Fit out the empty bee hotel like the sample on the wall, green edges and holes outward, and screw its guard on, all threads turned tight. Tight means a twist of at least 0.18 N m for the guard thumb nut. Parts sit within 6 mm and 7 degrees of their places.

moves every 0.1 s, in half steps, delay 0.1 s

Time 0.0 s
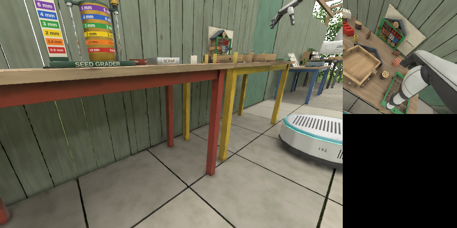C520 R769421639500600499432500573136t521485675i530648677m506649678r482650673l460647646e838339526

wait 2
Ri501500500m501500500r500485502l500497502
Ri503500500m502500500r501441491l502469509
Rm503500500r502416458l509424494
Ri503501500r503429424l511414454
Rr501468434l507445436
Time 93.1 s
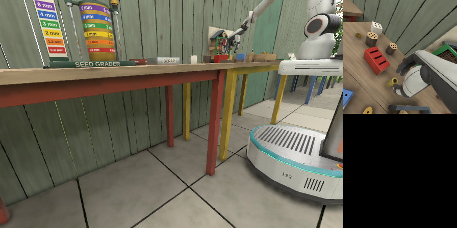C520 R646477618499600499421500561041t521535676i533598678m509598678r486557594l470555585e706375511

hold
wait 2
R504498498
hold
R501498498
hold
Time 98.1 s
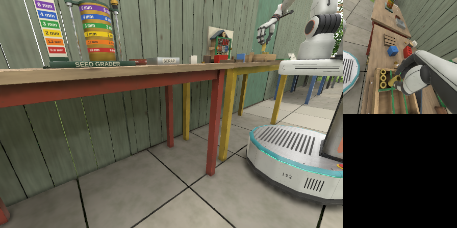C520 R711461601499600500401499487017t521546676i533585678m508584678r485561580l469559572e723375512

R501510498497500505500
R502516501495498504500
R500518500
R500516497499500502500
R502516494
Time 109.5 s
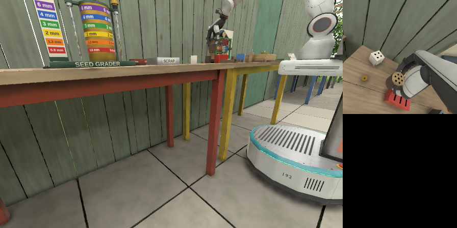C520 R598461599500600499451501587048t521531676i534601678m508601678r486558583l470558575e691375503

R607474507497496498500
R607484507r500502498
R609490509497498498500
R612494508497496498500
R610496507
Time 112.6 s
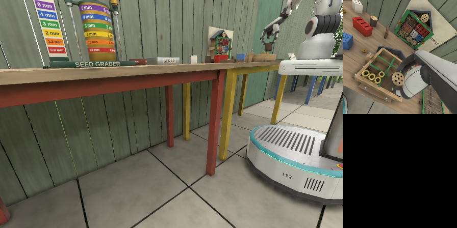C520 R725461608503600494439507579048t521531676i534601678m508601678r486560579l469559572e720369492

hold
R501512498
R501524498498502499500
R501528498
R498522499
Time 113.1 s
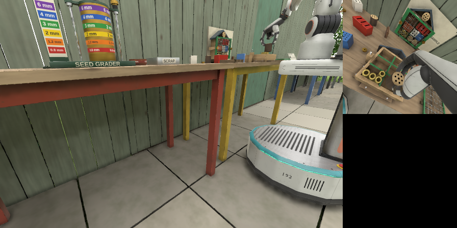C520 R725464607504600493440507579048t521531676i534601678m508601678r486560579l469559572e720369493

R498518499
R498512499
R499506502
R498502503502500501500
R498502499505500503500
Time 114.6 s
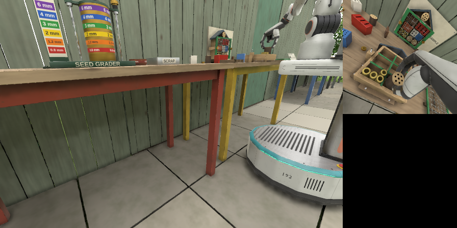C520 R725470607499600499440500580048t521531676i534601678m509601678r485561579l469559572e721369492

R496544492
R496540495
R498532496
R498520499500500500500
R498508499
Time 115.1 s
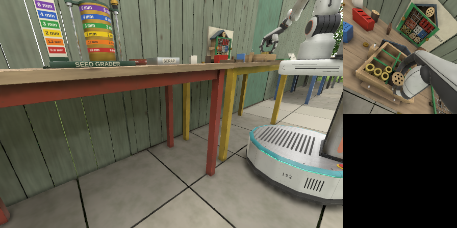C520 R725480606499600499440500580048t521531676i534601678m510602678r485561580l469559572e721369495

hold
R500500497
hold
Rt502522495i498488498m499490497
Rt501508499i499496499m500496499
Rt500499500i500501500m500501500
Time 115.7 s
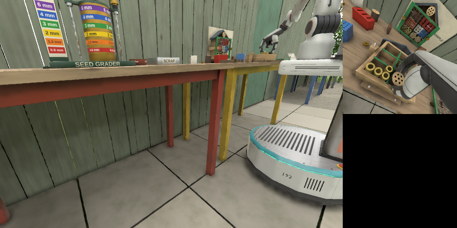C520 R725481606499600499440500580049t521531676i534601678m509602678r485561580l469559572e722370496

R498498499t500499500i500501500
R498494499t500499500i500502500m500502500
R500476500t500499500i500502500m500502500
R496456499t500495500i500506500m500506500r500499502l500499502
R476444503500504500500t501492500i500509500m500509500r500500505
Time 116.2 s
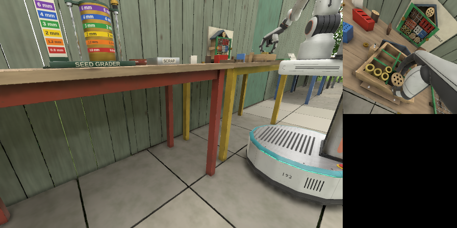C520 R724478606499600499440500580054t520528677i534604678m509604678r485561580l469559572e721369495

R450444509500508500500m500507500r500498505l501497507
R422458513500512500500r500498509l501499504
R404478515500514500500t500499500l501498507
R394492518500516500500r500499506l501499506
R394496518502516501500r500499504
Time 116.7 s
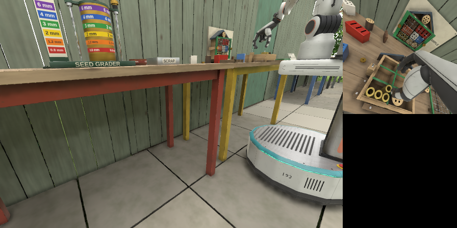C520 R706468609499600498448501585070t521521677i534612678m509612678r486558590l469556580e718368488

R392498517502516501500
R391498516502516501500l501500501
R392498517504516501500r500500501
R394498518504514501500
R394498518502514501500
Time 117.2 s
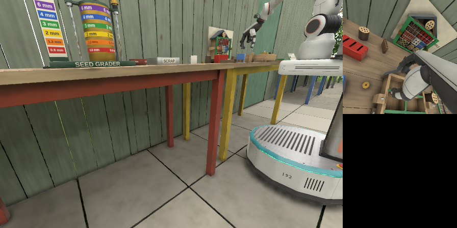C520 R677468614500600499462501592070t521521677i534612678m509612678r486557593l470555584e714368490

R394498518502516501500
R392500517503516502500
R395500517502516504500
R395498517500516503500
R395498517502516501500
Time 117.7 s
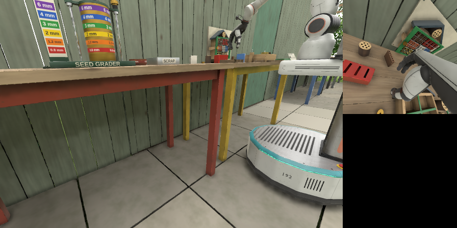C520 R652468618500600499475501597070t521521677i534612678m509612678r486557594l470555584e706371500

R397500518502516501500
R401500516502514501500
R401502516502514501500
R404504515502514501500
R408508516502514501500
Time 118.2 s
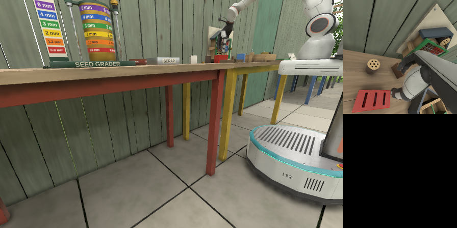C520 R621469624500600498491502600070t521521677i534612678m509612678r486557594l470555584e692378511

R411510515502514501500
R414516515502514501500
R420522512502512501500
R443530508502508501500
R464532506500504503500
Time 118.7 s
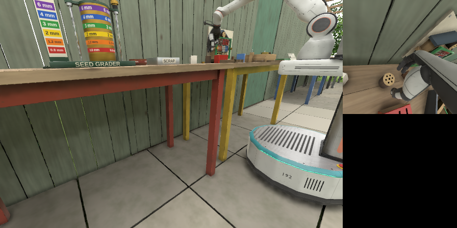C520 R598473628500600499503501600070t521521677i534612678m509612678r486557594l470555584e674391522

R483520503500502503500
hold
hold
hold
hold
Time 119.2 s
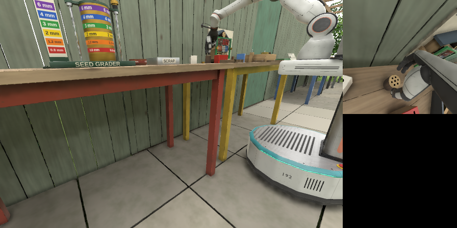C520 R594477629500600499505501600070t521521677i534612678m509612678r486557594l470555584e670395524

hold
hold
R506498499
hold
R503498500
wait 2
R501514498
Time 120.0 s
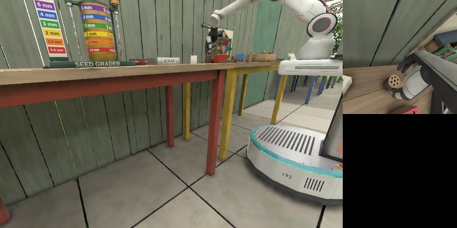C520 R594477629500600499505501600070t521521677i534612678m509612678r486557594l470555584e671395524

R501530498
R501538498
R501530498
R503516500
hold
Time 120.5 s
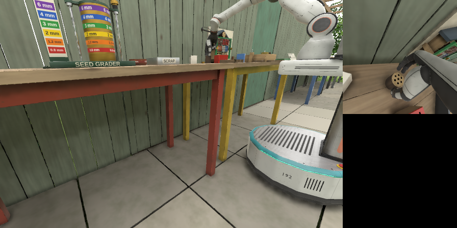C520 R594485629500600499505501600070t521521677i534612678m509612678r486557594l470555584e670397525

R503496500
hold
Rt500503500i500497500m500497500
Rt500505500i500495500m500495500
Rt500505500i500495500m500495500
Rt500504500i500495500m500495500
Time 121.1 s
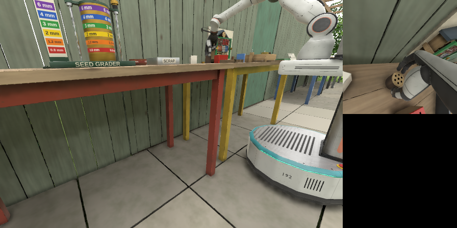C520 R594485629500600499505501600065t521523677i534610678m509610678r486557594l470555584e670397525

Rt500504500i500495500m500495500
Rt500504500i500495500m500495500
Rt500504500i500495500m500495500
Rt500504500i500495500m500495500
Rt500501500i500499500m500499500
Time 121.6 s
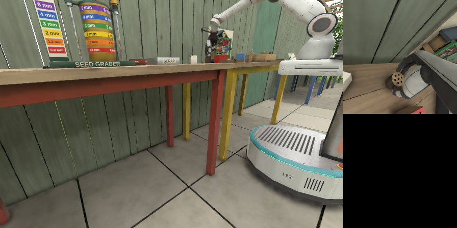C520 R594485629500600499505501600052t521528677i534601678m509602678r486557594l470555584e670397525

Rt501512498i499495499m500496498r500500498l500500499
Rt502523495i499490498m499491497r500500496l501500496
Rt502531492i498486496m499486495r500500496
R503494500r500500496l501501496
R506470499500502500500t502530492i498484496m500484495r500500496l501501496
R513444502502504501500r500501496
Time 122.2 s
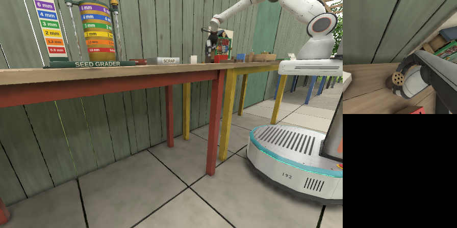C520 R594485629500600499505501600048t522531676i534601678m508601678r486557590l470555581e670396525

R537424504502512501500t502529493r500501496l501501497
R565424509500520500500r500501496l500501497
R587434512499528502500
R598454513499532502500m500485496r500501496l500501497
R606470516499536502500
